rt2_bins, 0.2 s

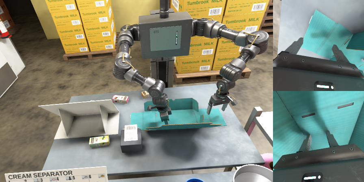R 551 -36 796, 0 21 -98, -100 0 0, 49. L 514 282 838, 2 -8 -100, 28 -96 8, 99. Base. Camera 1298 -145 1685, -77 -7 -63, -1 100 -9

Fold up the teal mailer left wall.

0 128 128 128 128 128 128 140 127 134 118 134 129 92 24 128 128 128
